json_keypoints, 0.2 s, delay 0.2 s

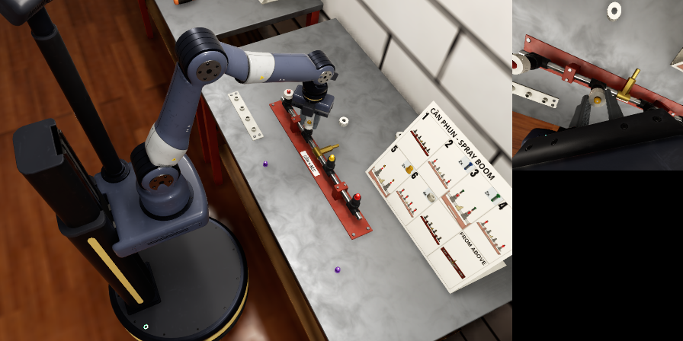R 534 -1 121, 0 0 -100, 66 -75 0, 28. Base. Camera 57 -695 1130, 22 50 -84, 92 -40 0
{"arm": {"points": [534.0, -1.2, 241.4, 518.2, 16.9, 121.4, 550.4, -19.3, 121.5]}, "base": [0.0, 0.0, 0.000]}

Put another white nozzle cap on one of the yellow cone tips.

{"arm": {"points": [533.4, -0.7, 242.3, 512.2, 22.8, 122.3, 554.6, -24.4, 122.3]}, "base": [0.1, -0.1, 0.000]}
